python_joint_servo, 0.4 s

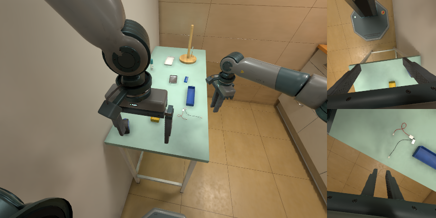R joints 83 29 -88 84 -96 88 -55, 680 -158 958, -1 0 -100, 94 34 -1, 26. L joints 157 11 -142 143 136 -33 73, 344 114 1139, 0 0 -100, 0 100 0, 128. Torso joints 772. Camera 134 14 1497, 66 13 -74, 19 -98 0
right.servo_j([1.443, 0.498, -1.542, 1.461, -1.677, 1.527, -0.957])
right.gripper.move(0.026)
left.servo_j([2.741, 0.193, -2.470, 2.494, 2.366, -0.578, 1.277])
left.gripper.move(0.128)
torso.move(0.772)

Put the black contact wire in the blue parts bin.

right.servo_j([1.370, 0.395, -1.554, 1.359, -1.736, 1.473, -0.613])
right.gripper.move(0.022)
